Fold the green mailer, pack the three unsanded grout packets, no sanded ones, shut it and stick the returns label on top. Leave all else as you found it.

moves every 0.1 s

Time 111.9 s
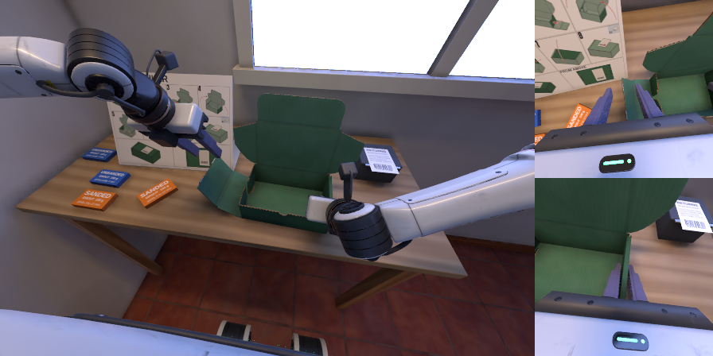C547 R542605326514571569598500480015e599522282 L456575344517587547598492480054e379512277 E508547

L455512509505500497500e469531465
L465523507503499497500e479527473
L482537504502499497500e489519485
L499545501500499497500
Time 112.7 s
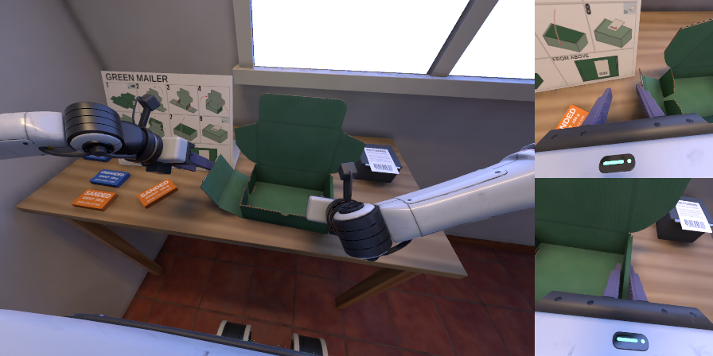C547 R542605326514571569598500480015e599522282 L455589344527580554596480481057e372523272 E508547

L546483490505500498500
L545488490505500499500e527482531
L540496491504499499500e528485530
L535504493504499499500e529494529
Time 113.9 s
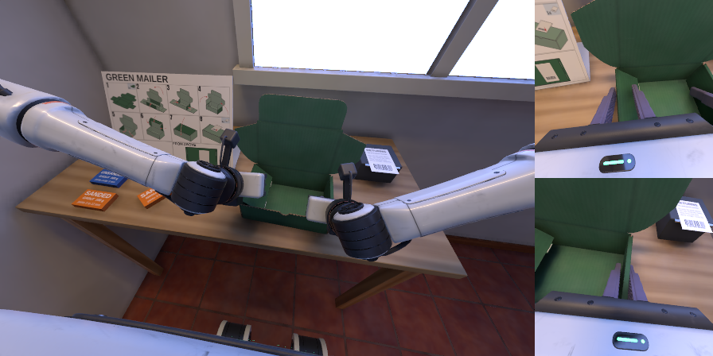C547 R542605326515571569598500479015e598523282 L490596337521570568598490480037e408520303 E508547

L493514502501500509500
L493512501500501505475
L491509501
L493508501499500501500
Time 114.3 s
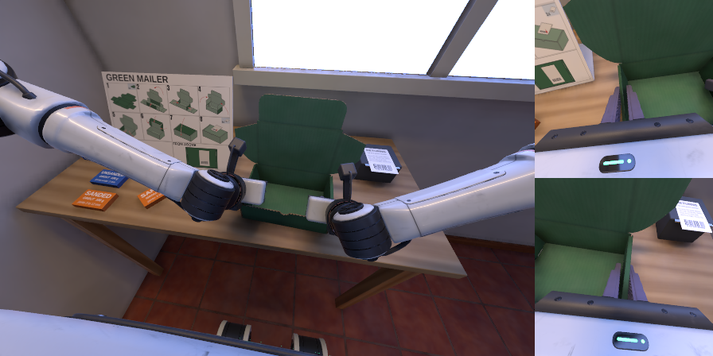C547 R542605326514571569598500480016e598523282 L488599338516570570598499479012e410521305 E508547

L495505500
L496504500
hold
hold
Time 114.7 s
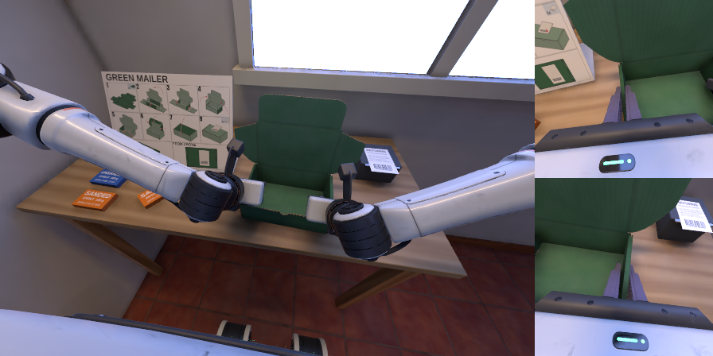C547 R541605326514571569598500480015e598523282 L487599338516570570598499479008e410521304 E508547

L497503500
R500498500500500500511
R502492500
R503482500498500500500
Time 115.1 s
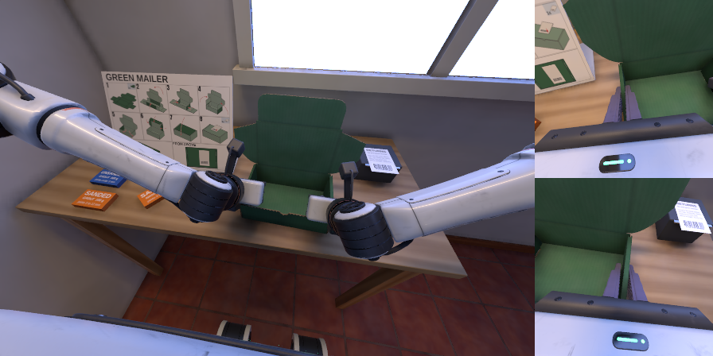C547 R542603326514571569598500480018e599522281 L487599338515570570598500479008e410521304 E508547

R502466501492500501500
R498456502486500502496
R485462504483500504500
R471475507482500504489
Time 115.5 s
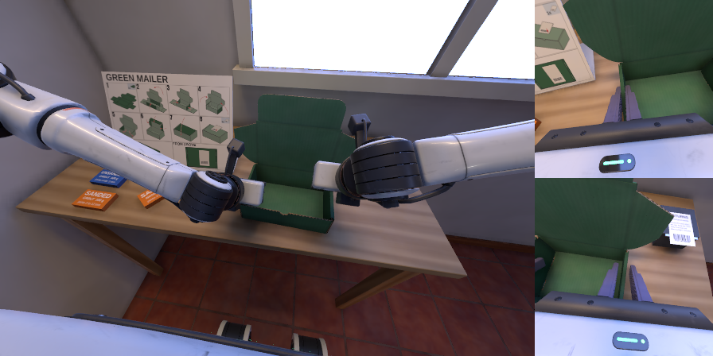C547 R540588327512582556598500480022e602510276 L487599338515570570598500479008e410521304 E508547

R457489510482500503500
R448498511483500503494
R445502511484500504500e450505525
R445501512484500504491e448509522 L498503500498499500507
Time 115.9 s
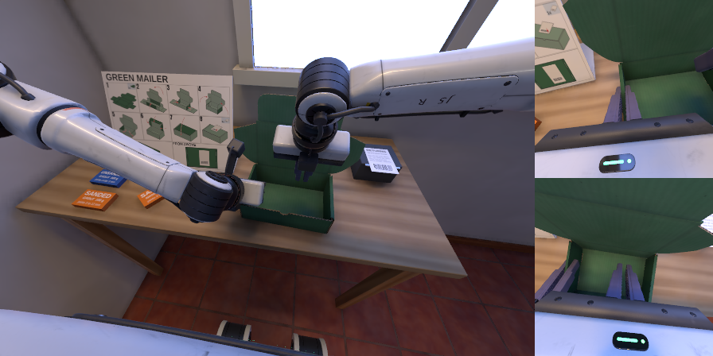C547 R519585331508594532598499480009e584509285 L487599338515570570598500479008e410521304 E508547

R445501513484500504500e445513519 L499503500
R445504512485500504500 L501503500
R448511512489500503500
R456518511494500502500 L500503500499500500500
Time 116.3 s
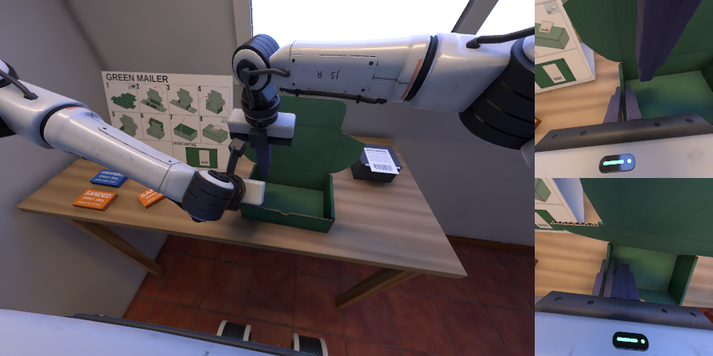C547 R495587336503599510598499480000e558516292 L487599338514570570598500480009e411521305 E508547

R475519507 L500504500
R493516503 L500506500
R501515503 L500512500
R501518503 L500518500
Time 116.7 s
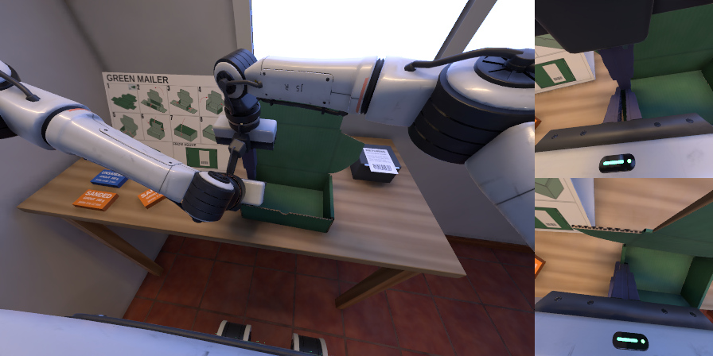C547 R488591338502600508598500480000e550520293 L487600338514569570598500480010e410522305 E508547

R500517503 L500520499
L501519499
L501519500
L501517500
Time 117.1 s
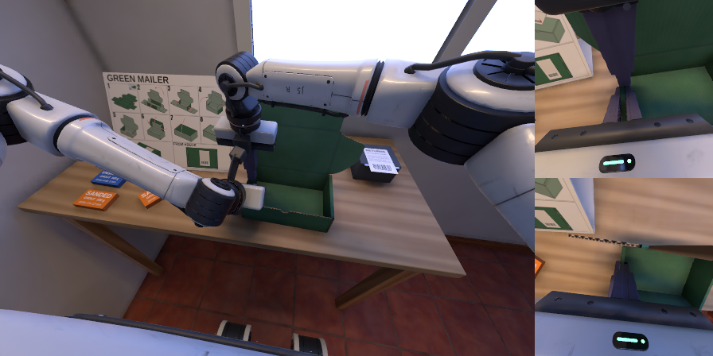C547 R488592338501600508598500480000e551521293 L487604338515570570598500480010e411524306 E508547

L501517501
R501516503500500500500 L501516501499500501510
R501517503501500504500 L501510501499500501505
R501518503502500507500 L501503501
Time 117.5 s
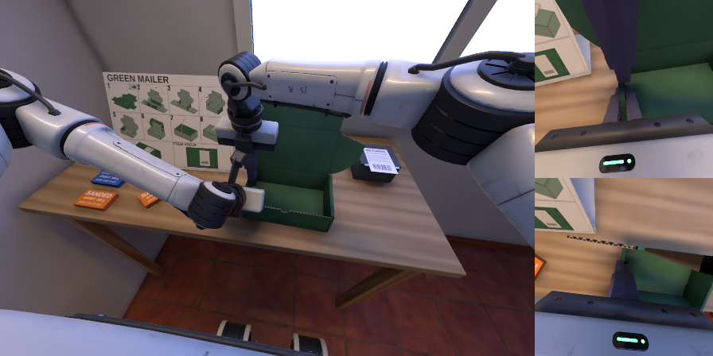C547 R488592338498600508598503480000e553521294 L487607338515571569598499480010e411526307 E508547

R501518503502501508500 L501500501
R503519502502501506500 L500496503
R503519502501501503500 L501495503501500500500
L501495502
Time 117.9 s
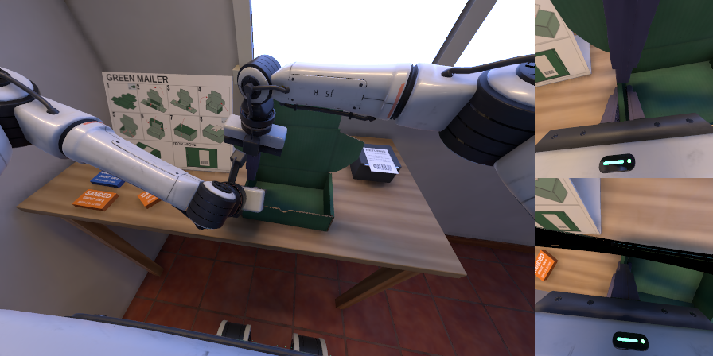C547 R488592338487599511597515480000e562522294 L487606338515571569598500480015e411525306 E508547

L500496502
L500496502
hold
hold
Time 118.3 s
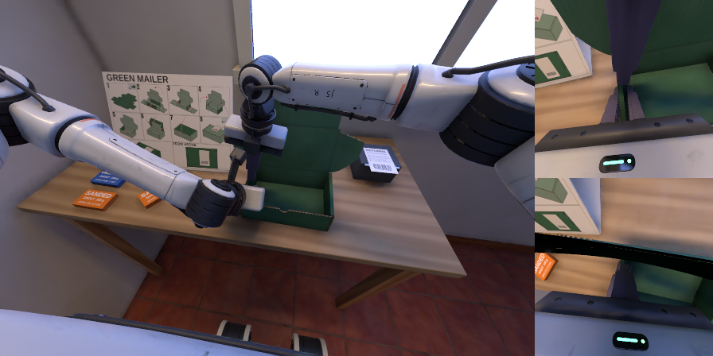C547 R488592338487599511597515480000e562522294 L487605338515570569598500480015e411524306 E508547

R503519502501500498500
hold
hold
R503506503499501490500 L500499501500500500511
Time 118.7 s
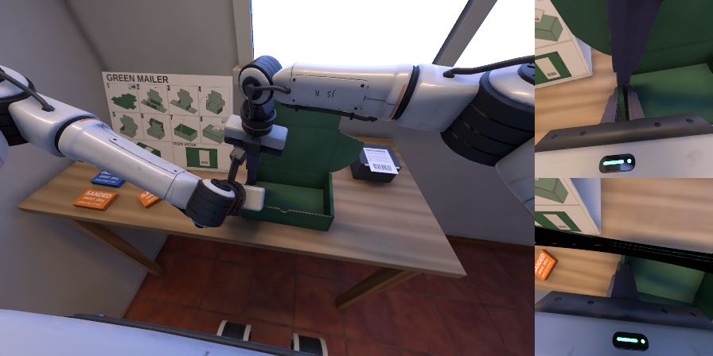C547 R488592338486598511597515481000e562522294 L487604338515570569598500480015e411524306 E508547

R505493500497501484525
R515481488499500488500
R530474475501500495535 L500499500
R542480473
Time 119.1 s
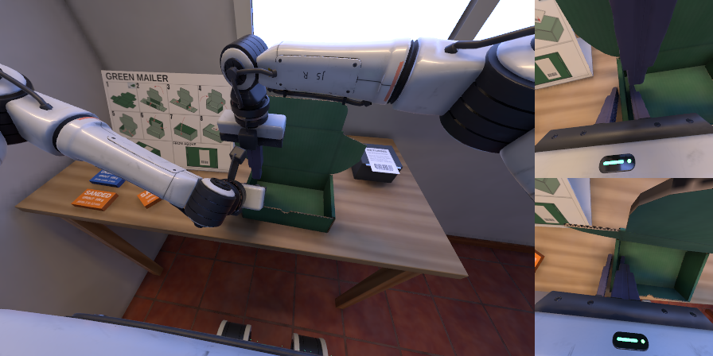C547 R494585332502600508598500480008e560515292 L487604337515570570598500480026e411524305 E508547

R547489476500500500533 L500497501499500501500
R550494478e553490487 L499479502494500502500
R552495479499501500505e552492483 L499459501489499503500
R552496478e550495480 L497452496486499503503
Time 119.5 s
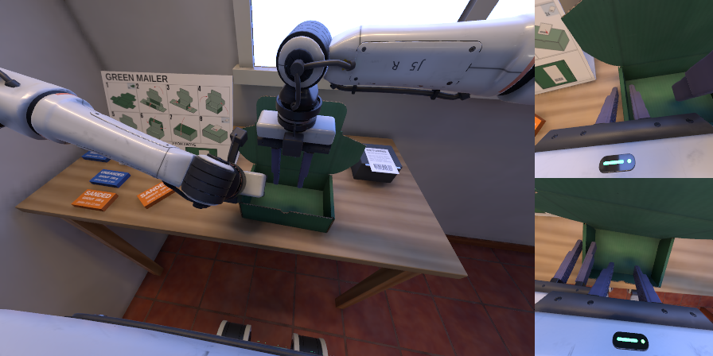C547 R515581322501600509598501480046e583510286 L487595338513576564598501480026e409515303 E508547

R550495476499500499500 L492457490484500502510
R546493471 L482466479483499502500
R541491466498499499500 L472475469482498503518
R538489461497499500500 L467480464482498504500e474490478
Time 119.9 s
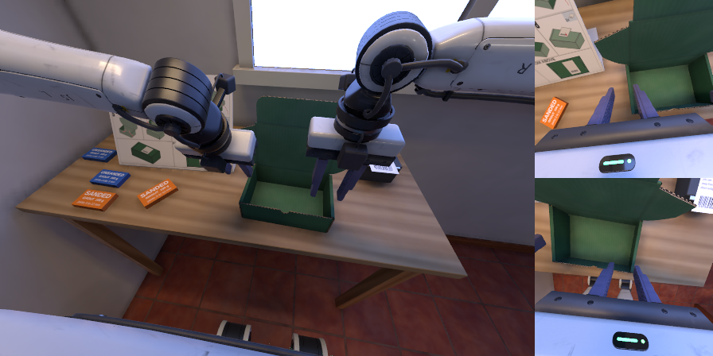C547 R534578309501600508598500481046e602509275 L480579329509590543598499481044e400506294 E508547

R535488459497499500503 L465482462481498504508e474494478
R535487457497499499500 L464482462481498504500e476499480
R534487457497499500500 L464483462481498504508e478501481
R534488457497499500500 L464483462481498504500e480503482
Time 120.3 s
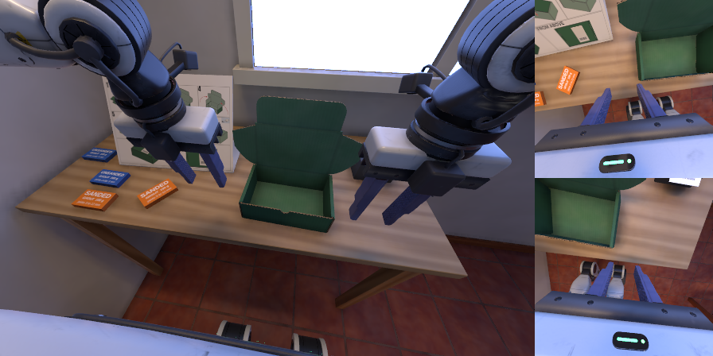C547 R549572291500600505599501483049e618510259 L465570313504598517599499484060e389504284 E508547

R535488457497498500500 L467484464482498504500e484504485
R534487458497498499500 L479490478488499503500
R532489460497499499500 L492497492
R521494475
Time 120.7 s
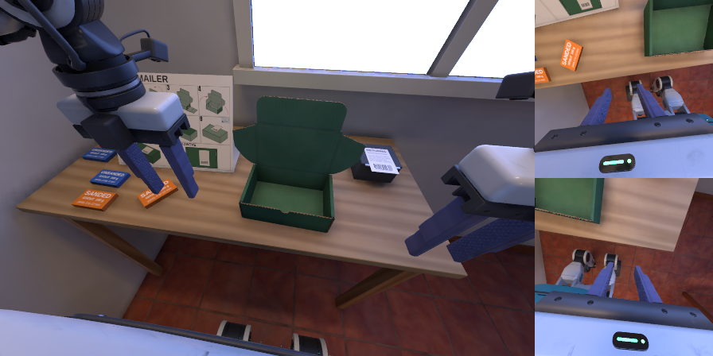C547 R563566274500600501599500486049e629514241 L456565303501600501599499485060e384506280 E508547

R508498491498500500500
R501500499
L499501501
hold
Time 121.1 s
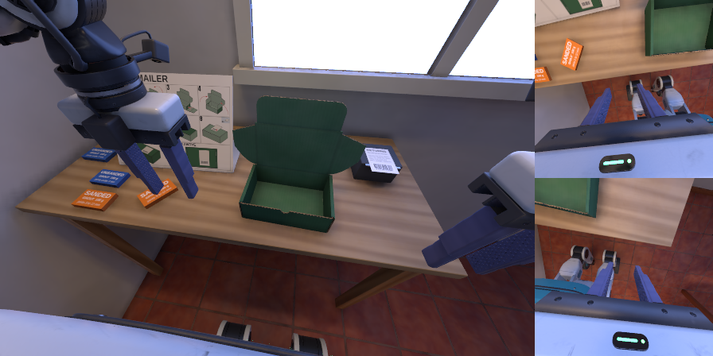C547 R565566271500600500599500486049e630515238 L456565303501600500599500485060e384505280 E508547

hold
R500500499
L499501499
R500499499
L500500499
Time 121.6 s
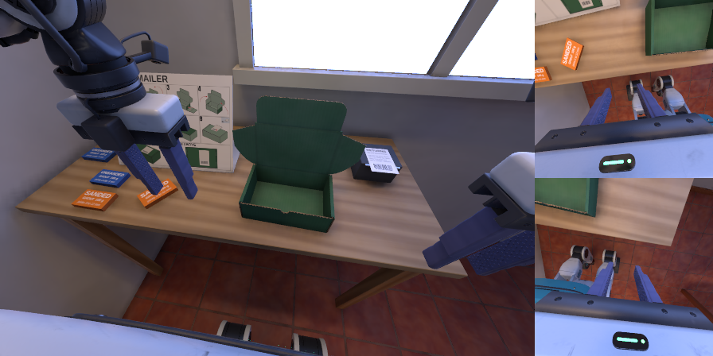C547 R565566271500600500599500486049e630515238 L455566303500600500599500485060e384506280 E508547

hold
hold
B500500504
B500500515
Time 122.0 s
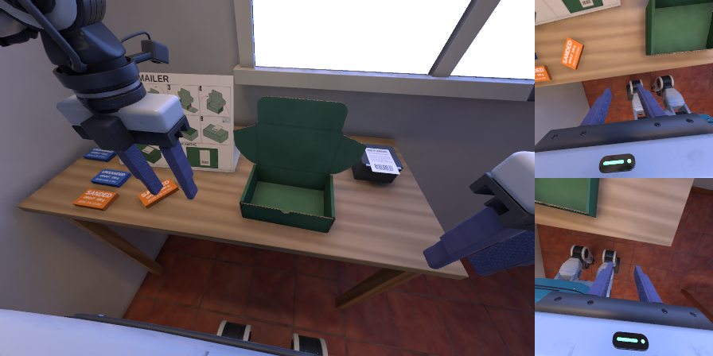C547 R565566271500600500599500486049e630515237 L455566303500600500599500485060e384506280 E508547

B500500531
L499500500500499500500 B500500546
R499500501 B500500558
L499500500 B500500565
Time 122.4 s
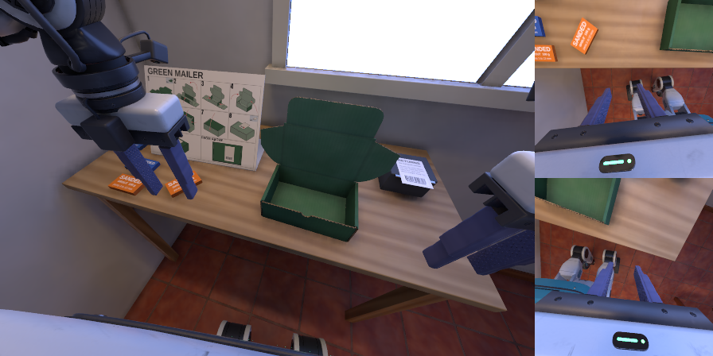C547 R565566271500600500599500486049e631515235 L455566303500600500599500486060e386506283 E508547

B500500568
B500500567
B500500561
B500500551
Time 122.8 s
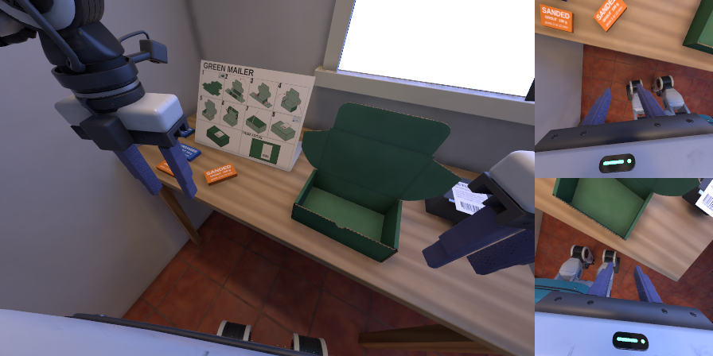C547 R565566271500600500599500486049e631515236 L455566303500600500599500486060e385506282 E508547

B500500538
B500500522
L501500500 B503500507
R501500499 B513500500
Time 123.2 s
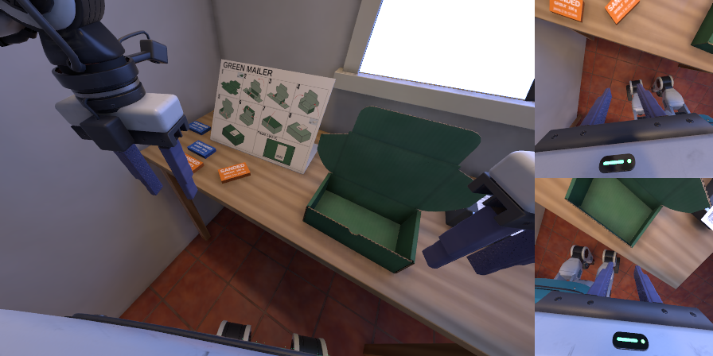C547 R565566271500600500599500486049e630515238 L455565303500600500599500486060e384506279 E508547

L501501501 B528500499
B542500499
B550500500
B550500500
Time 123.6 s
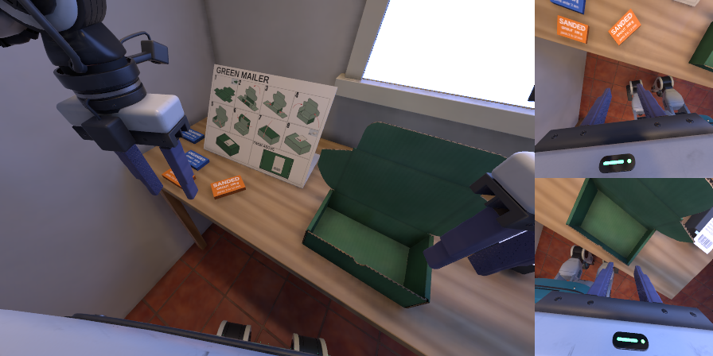C547 R565566271500600500599500486049e630515235 L455566303500600500599500486060e383506277 E508547

B542500500
B528500500
B511500499
B500500492
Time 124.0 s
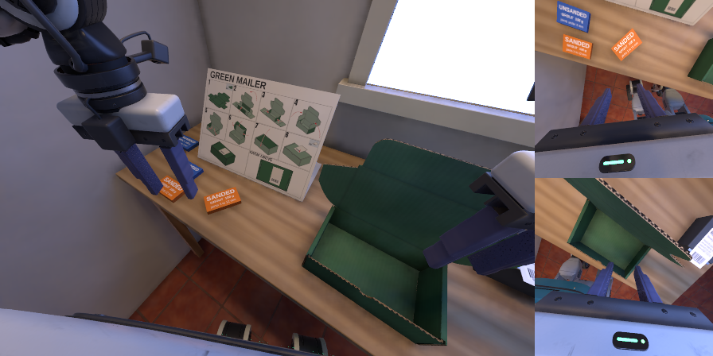C547 R565566271500600499599500486049e630515238 L455566303500600500599500486060e384505279 E508547

B497500479
B499500464
R501501500 L501500501 B500500451
L501500501500501500500 B501500440
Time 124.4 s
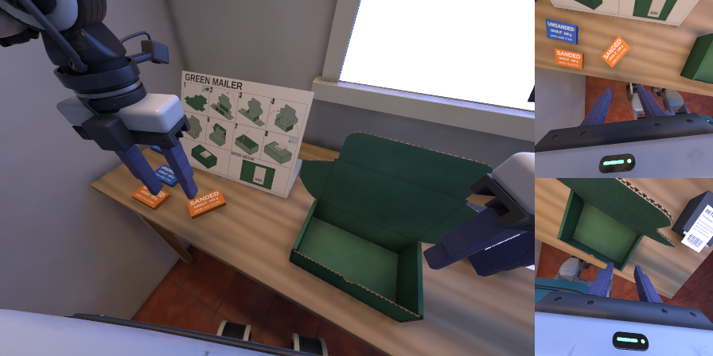C547 R565566271500600500599500486049e630515241 L455566303500600500599500486060e382506277 E508547

B501500433
L501500500 B501500429
B500500429
B500500432
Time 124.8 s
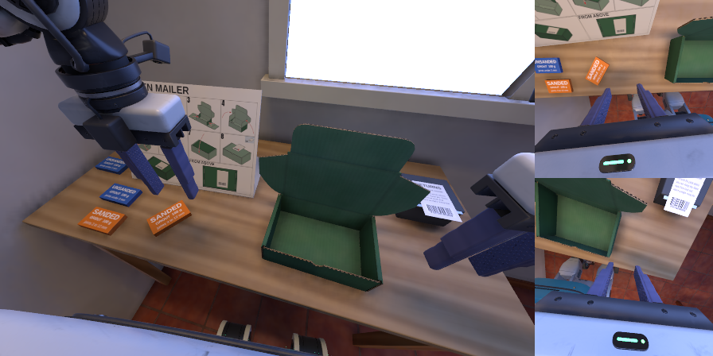C547 R565566271500600500599500486049e630515241 L456566303500600500599500485060e382505277 E508547

B500500439
B500500449
B500500461
L499500500 B500500475
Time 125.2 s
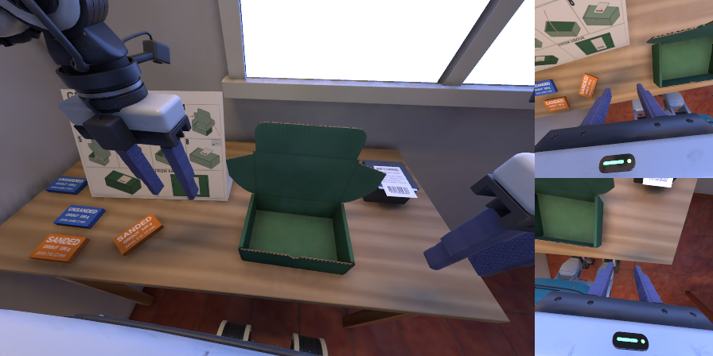C547 R565566271500600500599500486049e630515239 L456566303500600500599500485060e383505279 E508547

B500500490
R499500501 L499500500
hold
hold
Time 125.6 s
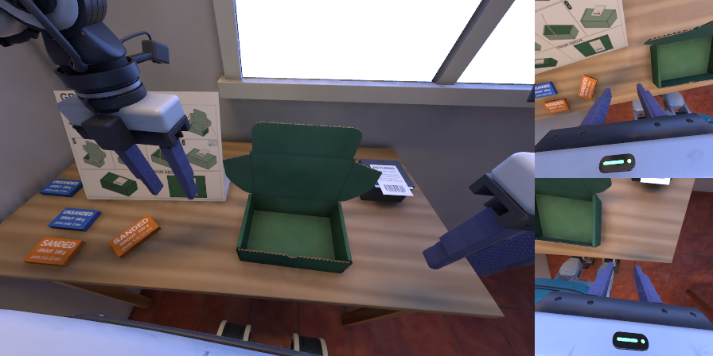C547 R565566271500600500599500486049e630515238 L455566303500600500599500485060e384506280 E508547

L500500500
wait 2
L480504502503490502500
L460508505505480504504
L451509505506476505500
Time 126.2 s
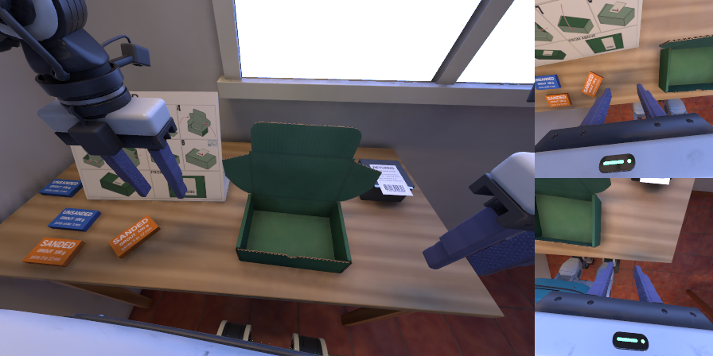C547 R565566271500600500599500486049e630515238 L447567304497600504600503500060e379509275 E508547

L452509505506476505505
L453509506506476505500
L452508506506476506506e482518475
L451509505506476506500
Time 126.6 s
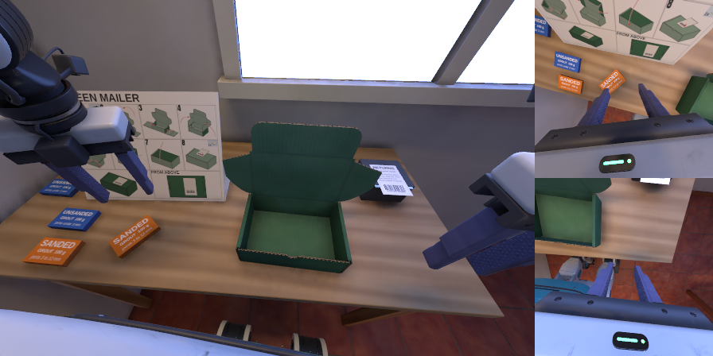C547 R565566271500600500599500486049e630515238 L426571306488599510593508536067e369519264 E508547

L452509505506476506500
L452509505506476506500
L451508506507476506504
L451509506507476506500
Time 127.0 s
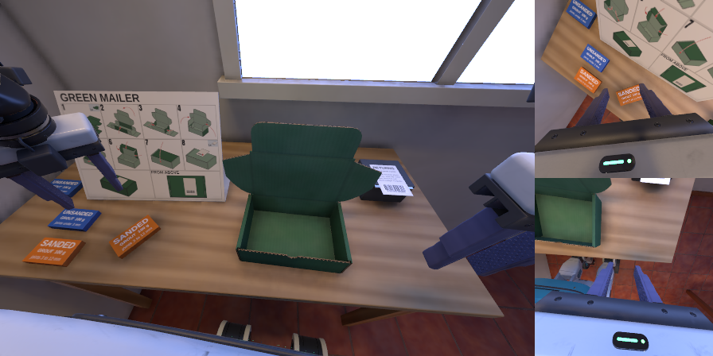C547 R565566271500600500599500486049e630515238 L405575308476596513573509568071e364529254 E508547

L451509506506476506500
L452508506506476506500
L452509506506476506503
L453510506506476506500
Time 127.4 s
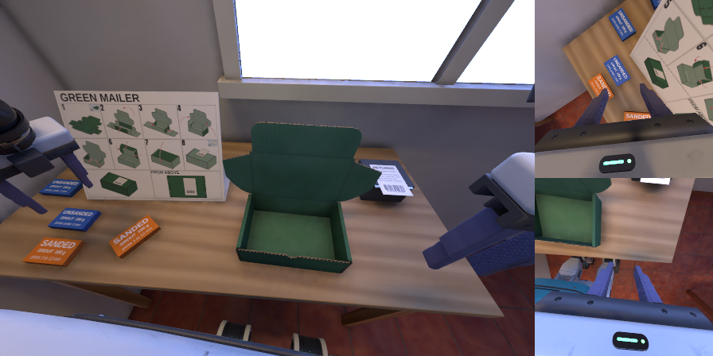C547 R565566271500600500599500486049e630515238 L384579311465593510543507590074e362535247 E508547

L455512505506477505500
L462517505505481505500
L470524504504486504500e501507494
L479533503503490503500
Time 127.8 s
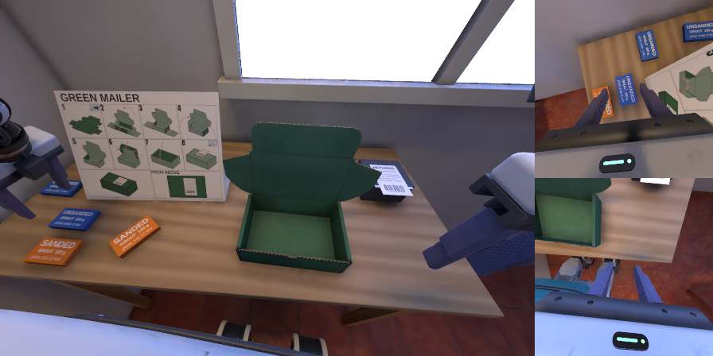C547 R565566271500600500599500486049e630515238 L367587312457590505515502599074e362538244 E508547

L488537503503494502500
L495525501
hold
L500500500500500500500
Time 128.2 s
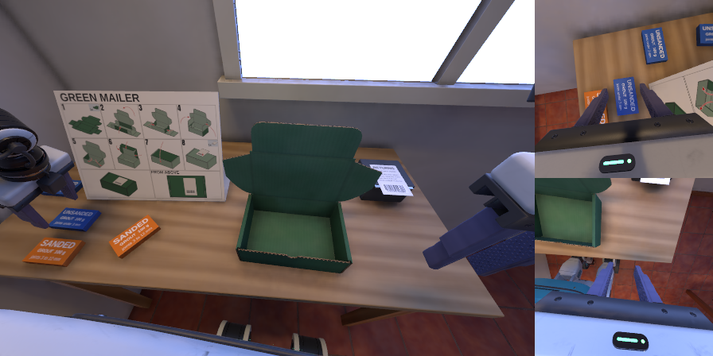C547 R565566271500600500599500486049e630515238 L364597313455589504510500600074e362539242 E508547

hold
hold
L501516501
L502530501
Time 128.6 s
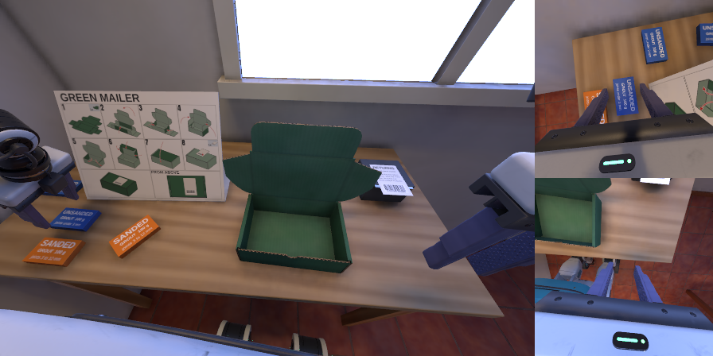C547 R565566271500600500599500486049e630515238 L364600313455589504509500600074e362539243 E508547

L501526501
L500514501
L500506500
hold
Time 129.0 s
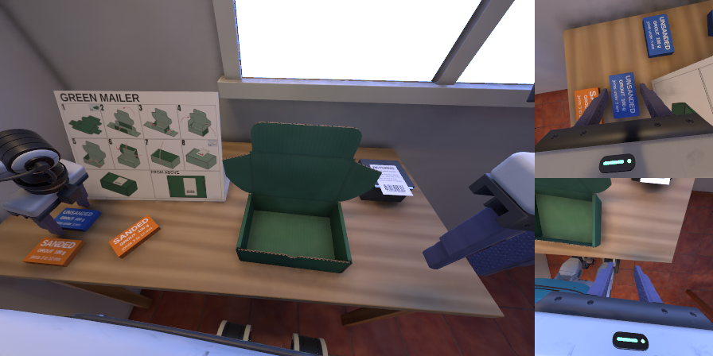C547 R565566271500600500599500486049e630515238 L364608313454589504510500600074e362538244 E508547

hold
L500500500500500500460
L500500500500500500460
L500500500500500500460
hold
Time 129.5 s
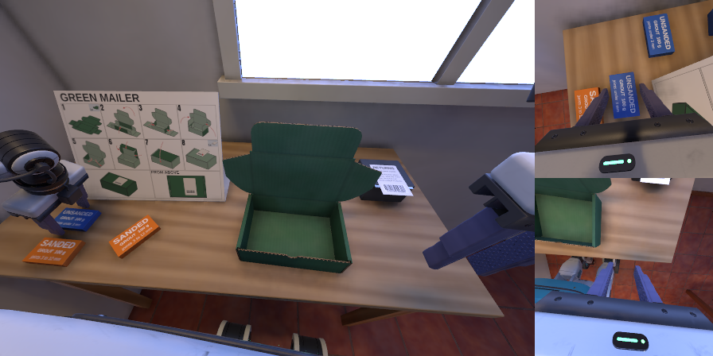C547 R565566271500600500599500486049e630515238 L364608313455589504510500600062e362539244 E508547

L500500500500500500460
L500500500500500500490
L500499500500500500490
L500494500500500500490
L501486500
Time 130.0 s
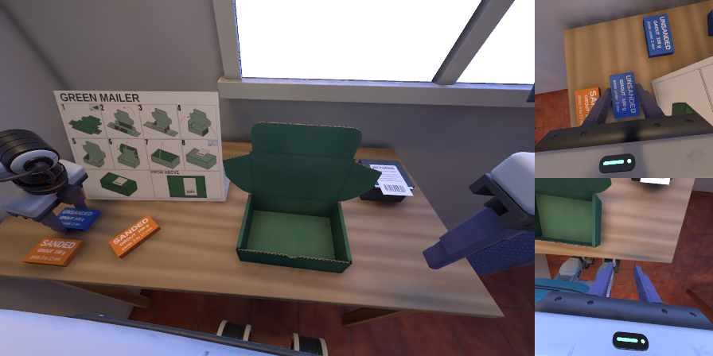C547 R565566271500600500599500486049e630515238 L365607313455589504510500600057e362539243 E508547

L501470500
L502456500500501500500
L508455499499502499500
L516463498499504499500
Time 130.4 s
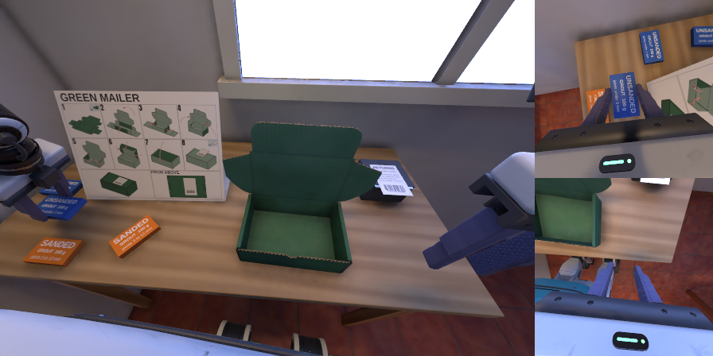C547 R565566271500600500599500486049e630515238 L366591313456590505511500599057e362538243 E508547

L525473498499507499500
L533481496498509498500
L541490495497511496500
L548497494497512495500
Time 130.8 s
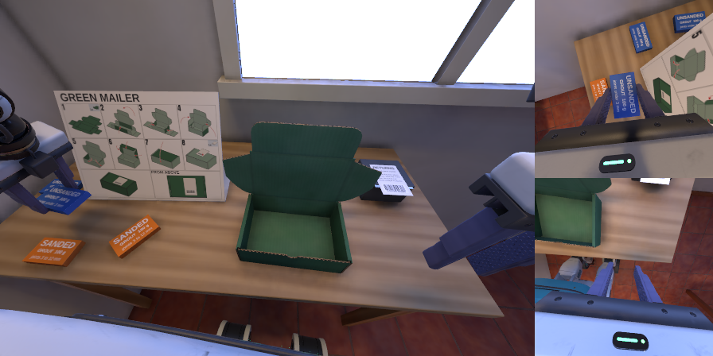C547 R565566271500600500599500486049e630515238 L380582311460591509525502597057e362535247 E508547

L552501493497513495500
L553502493497514495500
L553502494497514495500
L553502494497514494500
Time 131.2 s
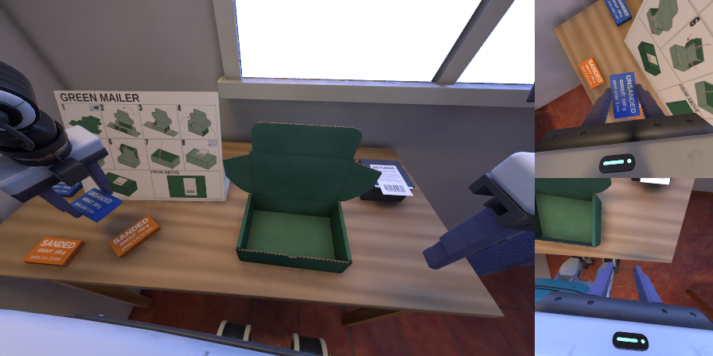C547 R565566271500600500599500486049e630515238 L403583308467594513544503590057e365530256 E508547

L553501494497514494500e511482526
L553501494498514494500e514479527
L553501493498515494500e517480528
L553502493497515495500e520481531
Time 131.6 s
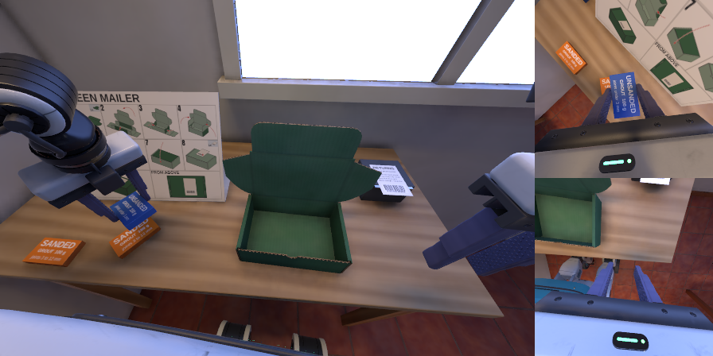C547 R565566271500600500599500486049e630515238 L425583306477596515563502578057e371522268 E508547

L554502494497514495500e524481533
L554501495498515495500e528482533
L554501497500516496500e533484534
L554501498502516498500e539483535
